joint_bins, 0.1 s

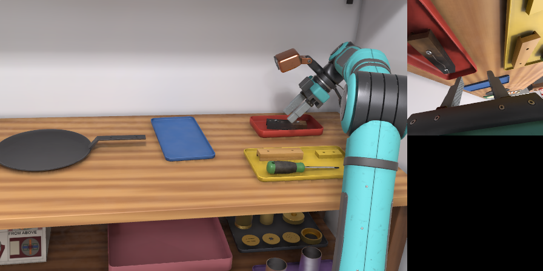R joints 7 23 79 39 89 -108, 862 44 82, -6 64 -77, -99 -11 -1, 50. Camera -545 247 636, 91 3 -42, 6 -100 6

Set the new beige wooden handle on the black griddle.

128 121 137 125 128 124 117
